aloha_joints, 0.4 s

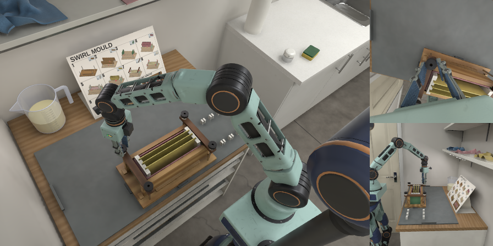R joints -27 38 9 85 -7 58 4, 498 302 167, -1 -1 -100, 55 -83 0, 32. Torso joints 447. Base. Camera 0 470 1052, 42 -39 -82, -60 -80 8
[-0.463, 0.662, 0.164, 1.484, -0.123, 1.016, 0.072, 0.23, 0.447, 0.000, 0.000, 0.000]

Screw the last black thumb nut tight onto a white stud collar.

[-0.600, 0.651, -0.039, 1.491, 0.018, 0.997, 0.857, 0.00, 0.447, 0.000, 0.000, 0.000]
